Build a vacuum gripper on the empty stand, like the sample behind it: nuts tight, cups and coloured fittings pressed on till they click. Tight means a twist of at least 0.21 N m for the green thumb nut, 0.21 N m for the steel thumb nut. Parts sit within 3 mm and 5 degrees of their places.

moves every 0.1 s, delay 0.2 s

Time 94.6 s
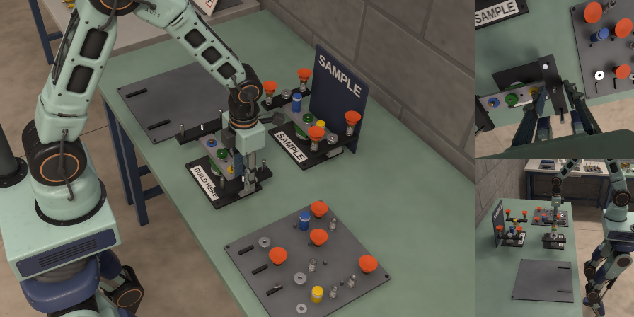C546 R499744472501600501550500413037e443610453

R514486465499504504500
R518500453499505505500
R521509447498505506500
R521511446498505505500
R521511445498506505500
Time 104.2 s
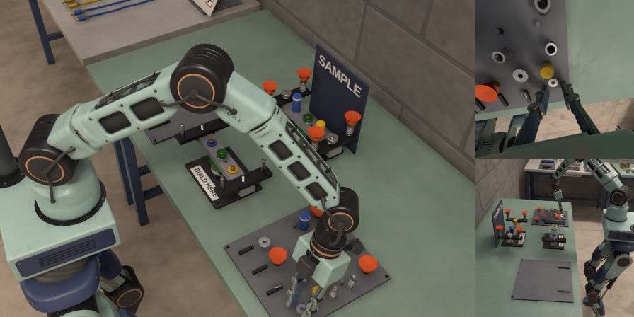C546 R529767396481597485560500420023e481641429

R500502500
hold
R500502500500500500496
R500502500500500500509
hold
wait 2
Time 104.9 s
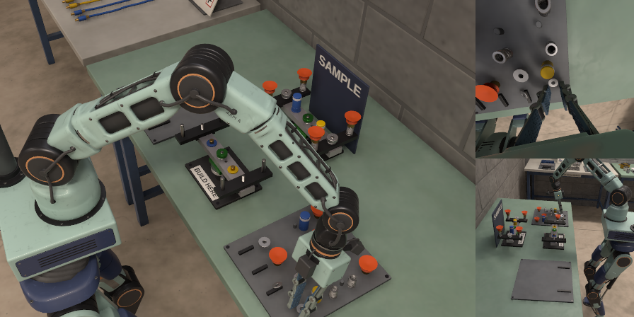C546 R529767396481597485560500420023e481641429

R500500500
R500498500
R500495500
R500492500
R500487500
R499480501
R497466507
R493454515500501501500
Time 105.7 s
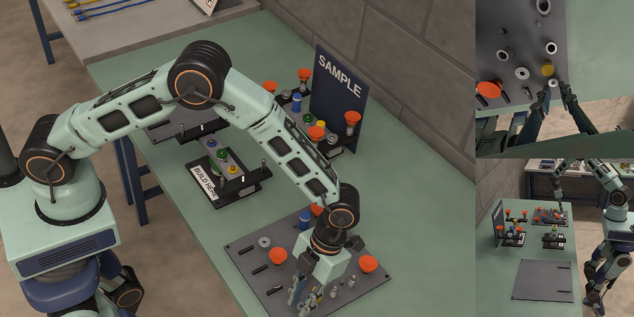C546 R529761397481597485560499420023e479638429

R486457529500503501500
R481464542500505501500
R476477550500505501500
R474486554500506501500
R474491555500506501500
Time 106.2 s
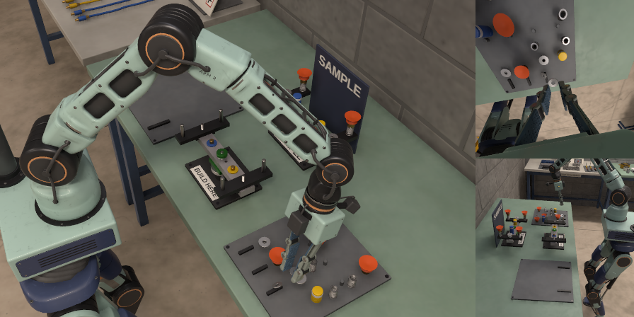C546 R522742411480597485556499417023e465622438

R473492557501506501500
R473492556501506500500
R474492555501506500500
R473491557501506501500
R474492556500506501500
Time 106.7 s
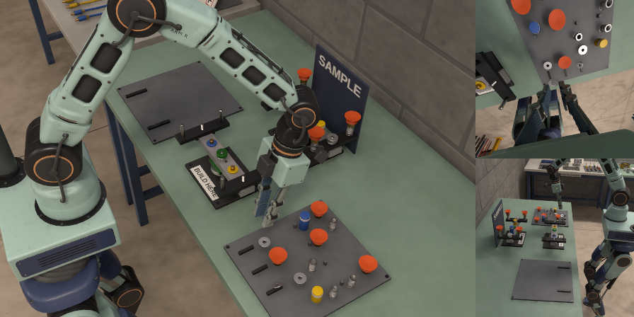C546 R506736445479597488546499411023e452614448

R474492555500506501500
R473492556501506501500
R474492554501505500500
R474492555501505500500
R474492556501506501500
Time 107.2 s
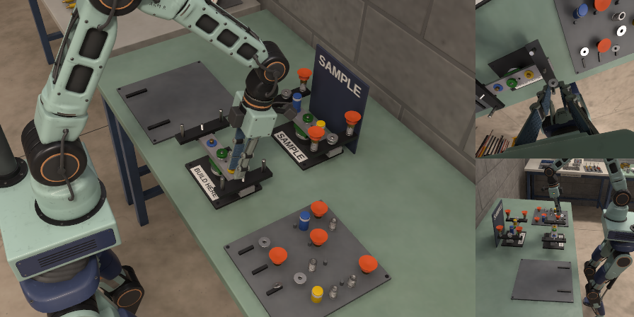C546 R492732473477597491537500407023e442610456

R474491556500506501500
R474492555500506500500
R474493554501506500500
R478500548501505501500
R481509541501504501500
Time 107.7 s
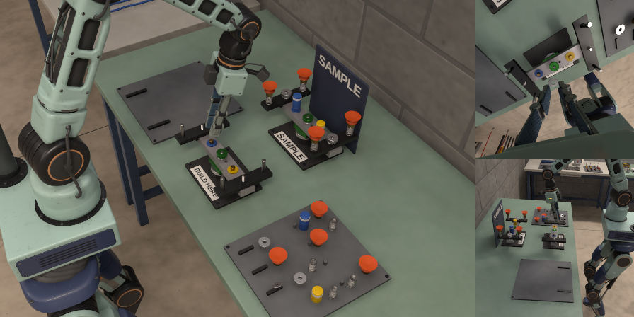C546 R477728503476597493527499404023e437610464

R487520527e503508519
R495525513501501500500
R499522504501501500500
R500516500
R500509499
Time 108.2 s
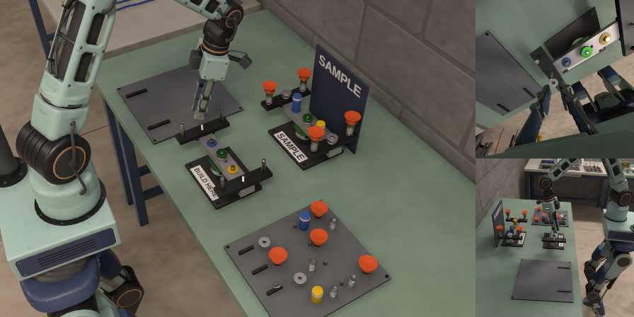C546 R469737519475597495521500402023e439615473

R500504500
R500502500
hold
hold
hold
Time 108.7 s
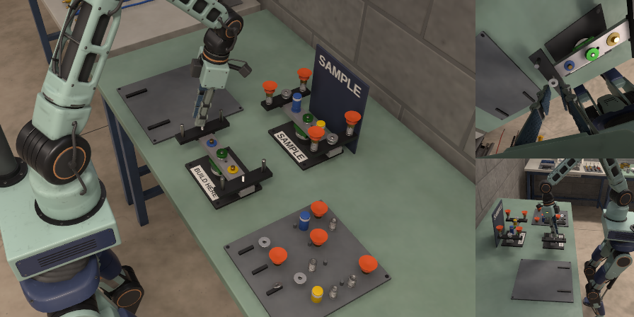C546 R469740519475597495521500402023e440616474

hold
R499501500
R498503500
R498503500
R500503500
R500505500
R500507500
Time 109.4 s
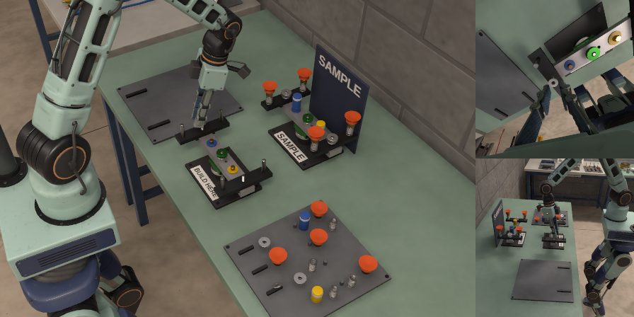C546 R469741519475597495521500402023e440616474

R500509500
R500510500
R500508500
R500505501
R500503500
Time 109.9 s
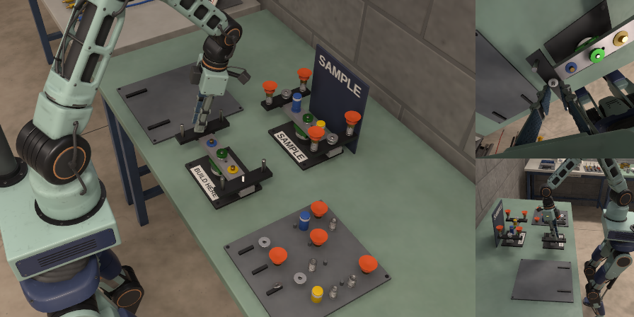C546 R469745519475597495521500402023e442618476

R500501500
hold
hold
R500500500500500500510
hold
hold
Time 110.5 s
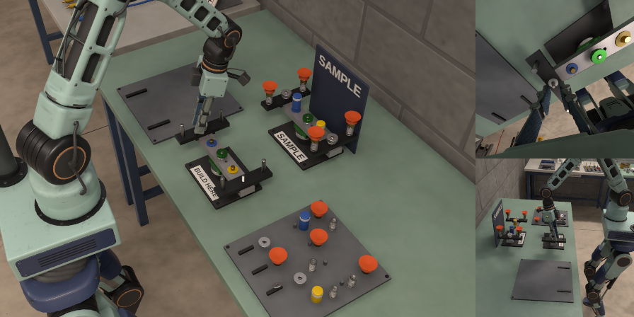C546 R469746519475597495521500402023e442618476

hold
R500496500
R500489500
R504479494500500500507
R509471485500501499500
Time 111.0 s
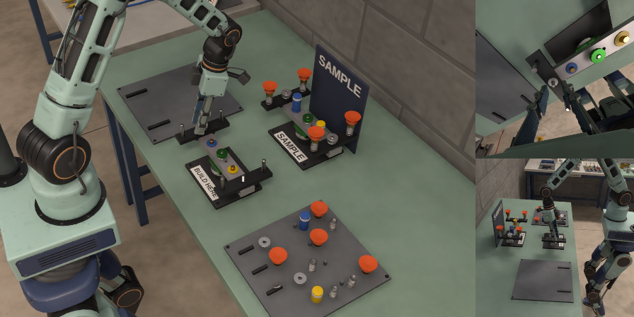C546 R469743519475597495521500402033e441617475

R517475472500502498500
R524488458500502497500
R529500450500503497500
R531504447500503496500
R530504448500503496500
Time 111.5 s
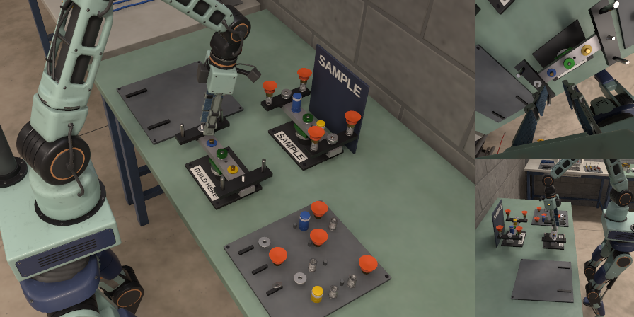C546 R479735501479598496518500402040e439611464

R530504448499503496500
R530504449499503496500
R531504447500503496500
R531504448500502496500
R531504448500503496500
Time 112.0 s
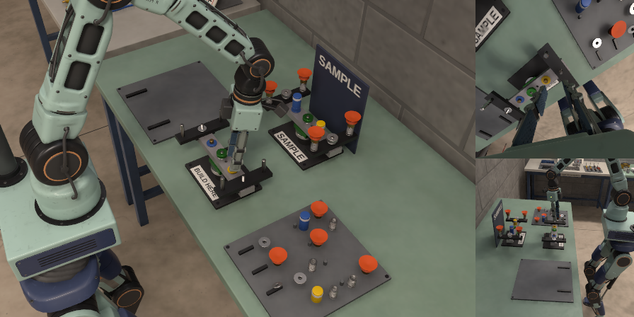C546 R497737472486599498512500401040e443610455

R531504448500503496500
R530504449500503496500
R530504448499503496500
R531505448500503495500
R531506448500503495500
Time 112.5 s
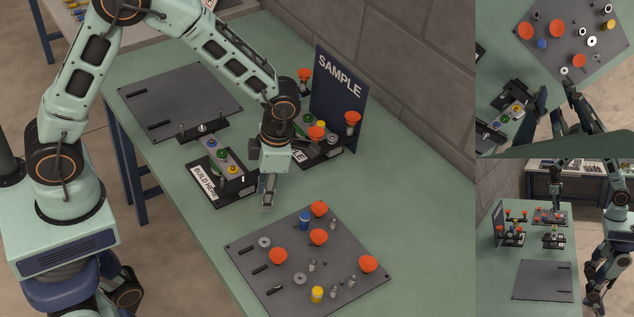C546 R516739441494600499506500400040e452613447

R530507449500503496500
R527515454500503496500
R520526465500502497500
R513531479500501498500
R507532490
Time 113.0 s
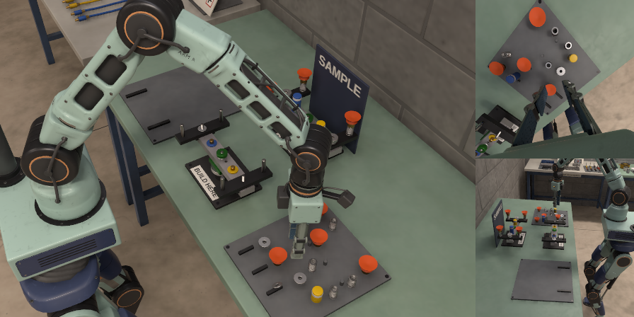C546 R529747418499600500501500400040e464621436

R503527497499500498500
R501519500
R500511501
R499506500
R500503500
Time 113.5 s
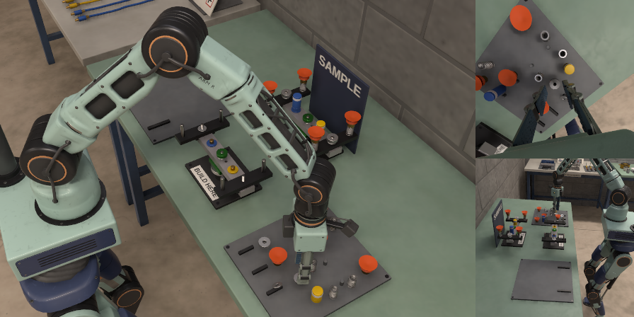C546 R531759415501600500501500400040e471628434

hold
hold
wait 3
R499505500
R499510500
R500513500
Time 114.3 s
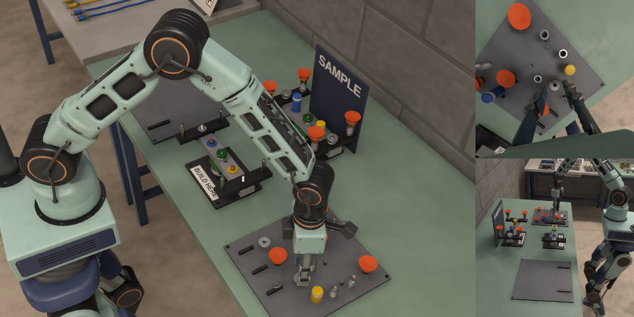C546 R531761415501600500501500400040e472628434

R500514500
R500511500
R500507500
hold
hold
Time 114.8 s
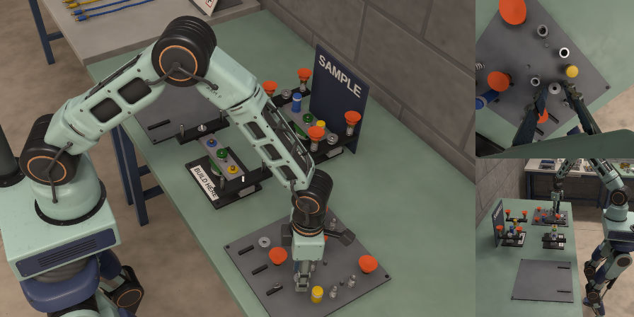C546 R531767415501600500501500400040e474632433

R500500500500500500486
hold
hold
hold
hold
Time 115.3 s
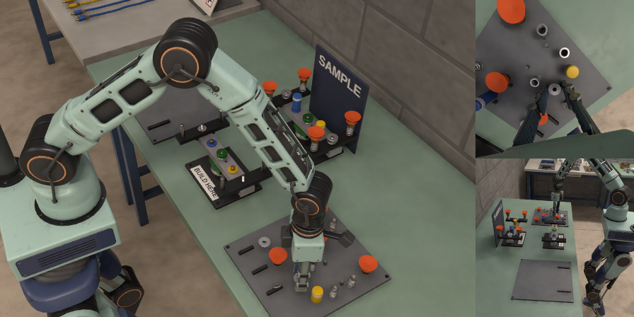C546 R531767415501600500501500400029e475632433

R500500500500500500496
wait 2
R500492500
R499482501500499500500
R497467505500495500500
R493456512500489501500
R487457523500477501500
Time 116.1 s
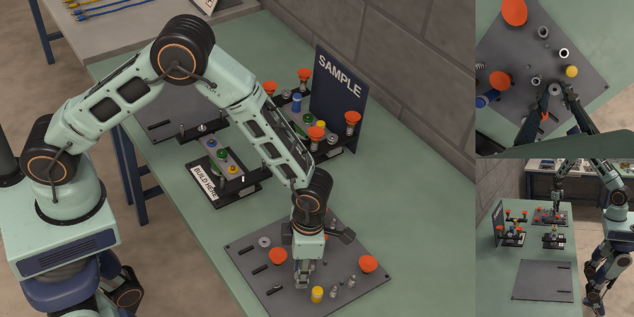C546 R530759416501600500504500400029e470627434

R481465534500466501500
R478477539500460501500
R477487541500458501500
R477492542500458501500
R476493542501458501500
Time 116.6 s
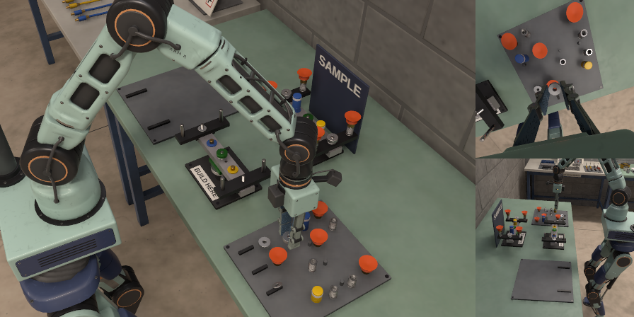C546 R521743431501600500556499417029e454614438

R476493542501458501500
R476493543501457501500
R476494543500457500500
R476494542500457500500
R477493541500458501500
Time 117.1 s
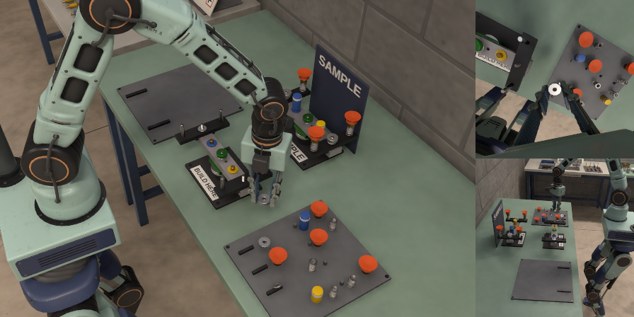C546 R506739458501600500600499494029e444608441

R477493542501457501500
R476494542501457501500
R476493542500458501500
R477493542500458500500
R477494542501458500500
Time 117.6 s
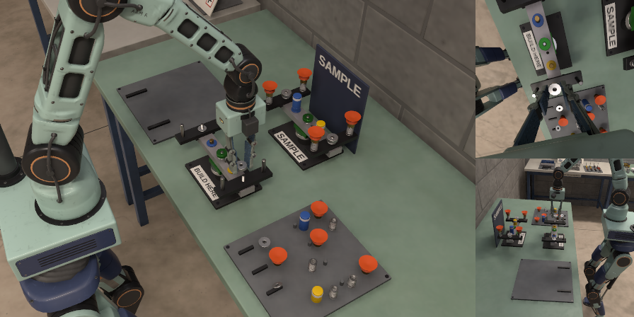C546 R493735481501600500572500569029e439606444

R476494543501457501500
R477493542500458501500
R477493543500457501500
R477494541501459500500
R479497537501462500500e504504511
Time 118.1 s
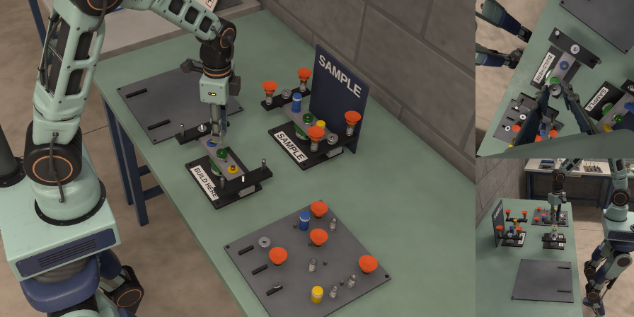C546 R479731504501600499498501600029e439607449

R481501533501466501500e507506513
R487511523501477501500e512508512
R493520513500487500500e515509511
R498520505501495500500
R499515501
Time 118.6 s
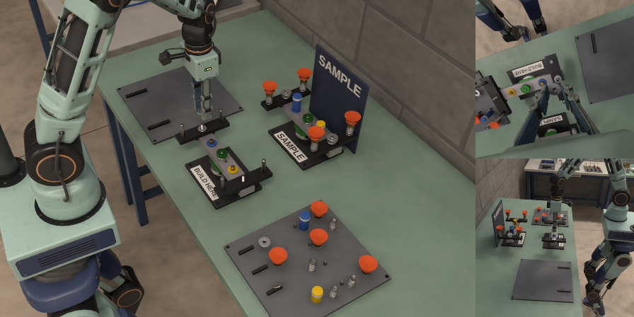C546 R471734519500600500449500586029e444611456

R500508500
R500503500
R500501500
R500501499
hold
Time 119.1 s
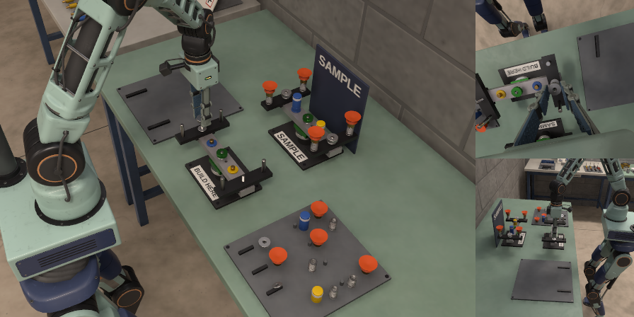C546 R471740520500600501447499585029e446612457

hold
hold
R500502500500500500490
R500504500
R499506500
R499508500
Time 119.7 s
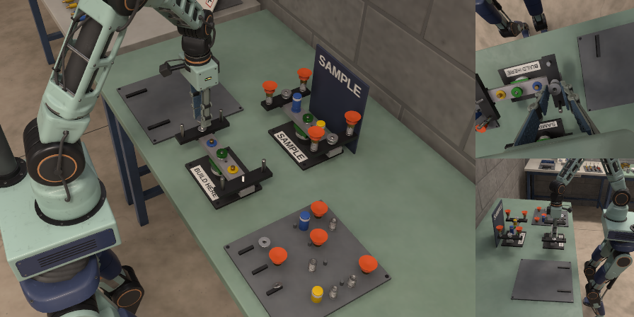C546 R471740519500600501447499585029e447613457

R500509500
R501507500
R500504500
hold
hold
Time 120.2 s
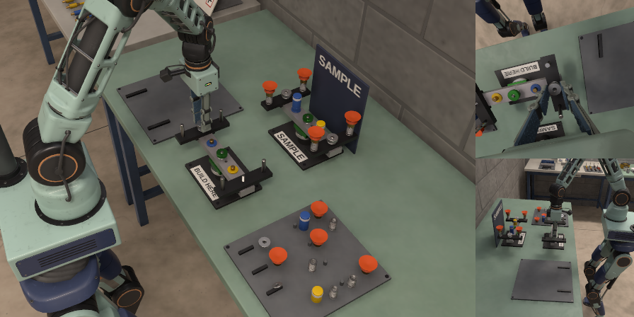C546 R470744519500600501447499585029e448614459

R500502500500522500500
R500502500500545500500
R500502500500552500500
R500502500500553500500
R500502500500553500500
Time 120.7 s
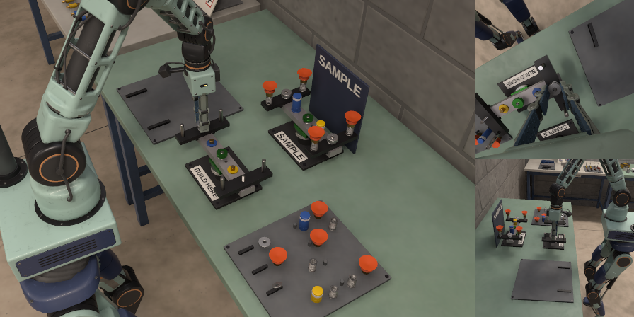C546 R470744519500600501497499600029e445613461

R500502500500553500500
R500502500500553500500
R500502500500553500500
R500502500500553501500
R500502500500554501500
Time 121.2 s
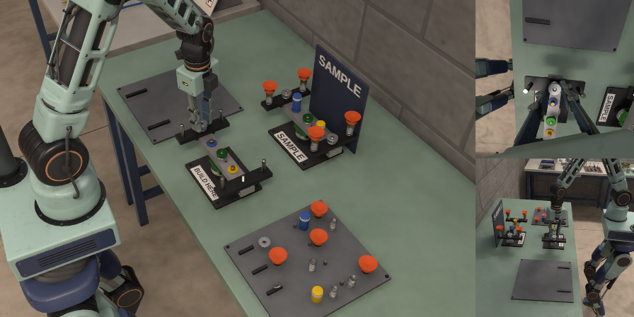C546 R470744520501600501576499565029e439612466

R500502500500553500500
R500501500500553500500
R500501500500553500500
R500501500500553500500
R500501500500554500500
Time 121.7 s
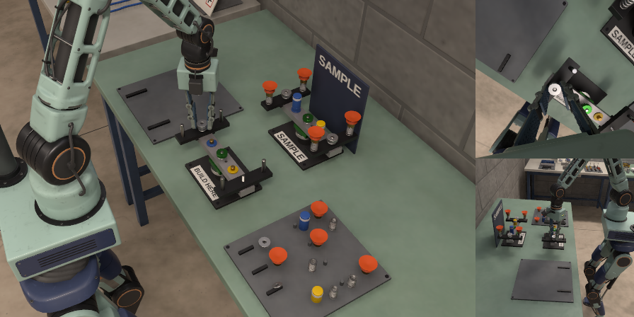C546 R471744519501600501592500460029e434611470

R500501500500553500500
R499501500500553500500
R499501500500553500500
R499501500500552501500e488502511
R499501500500553501500
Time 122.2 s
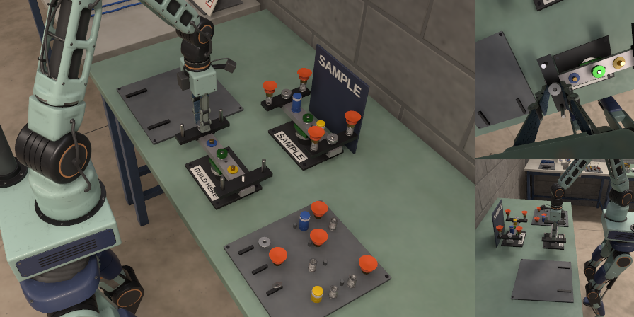C546 R471744519501600501525501403029e429611474

R499501500500554500500
R499501500500554500500
R499501500500553500500
R499501500500552500500
R499501501500552500500
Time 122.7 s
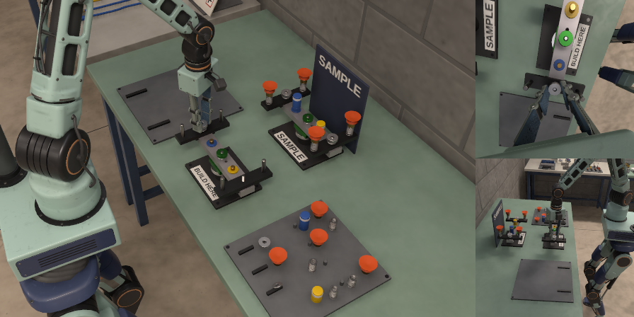C546 R471744519500600501424501435029e422613479

R499500501500549500500
R499500501500531500500
hold
hold
hold
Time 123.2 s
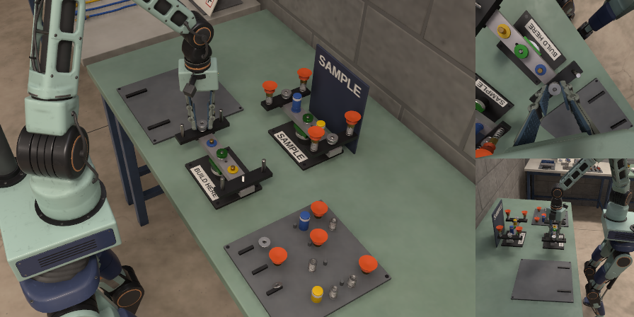C546 R471744519501600501400501497029e418614483

R499500501500500500510
R499500501500500500508
hold
R500500500
R501500500500487500500
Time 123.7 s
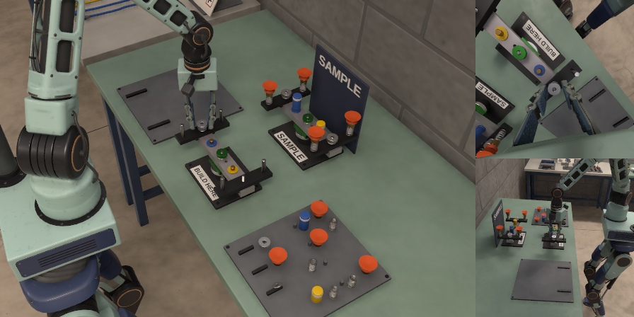C546 R470745520501600501400501497037e418614483

R501500500500466500500
R501500500500452500500
R500500500500447500500
R500500500500447500500
R500500499500448500500
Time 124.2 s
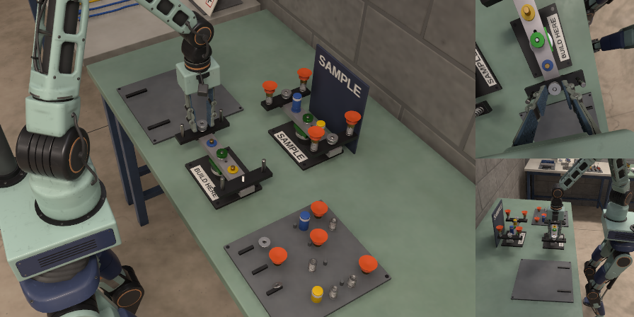C546 R471745520501600501422501438037e422613479

R500500499500447500500
R500500500500447500500
R500500500500447500500
R500500500500448500500
R500500500500448500500
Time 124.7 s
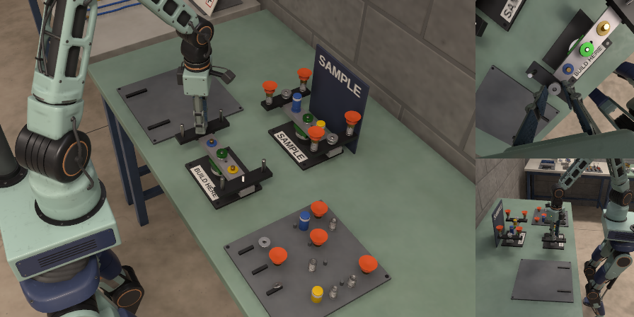C546 R470745519501600501511501401037e428611474

R500500500500447500500
R500500500499448500500
R500500500499447500500
R501500500500446500500
R501500500500447501500
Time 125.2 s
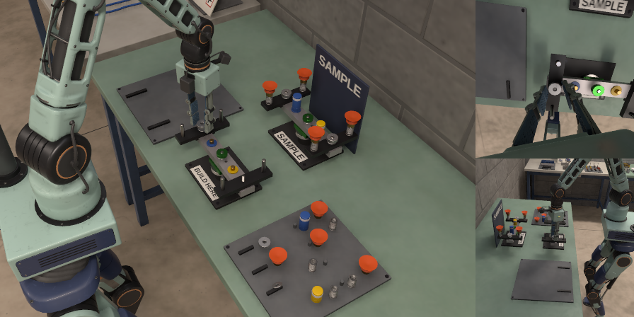C546 R470745520501600501590500456037e434611470

R500500500500449500500
R500501500500448500500
R499500500500448500500
R500500500500448500500e508501494
R500500500500448500500
